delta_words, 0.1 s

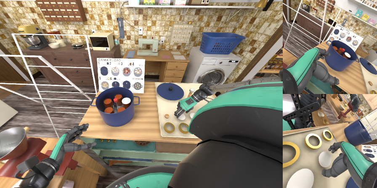R 292 554 391, -3 100 9, -93 0 -37, 72, tips 15 3 124, 24 90 125, 6 90 125, -10 40 66, -22 39 59. L -232 424 185, 68 47 56, 63 1 -77, 90, tips 15 6 124, 21 -99 126, 4 -100 125, -12 -100 122, -28 -100 105. Base. Head -32 42. Camera 598, 0 68 73, 100 -1 0

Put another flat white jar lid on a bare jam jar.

R left 2 down 5 near 2 open 1t500500500i500500500m500500500r500500500l500500500 L right 0t500500500i500500500m500500500r500500500l500500500 B500500500
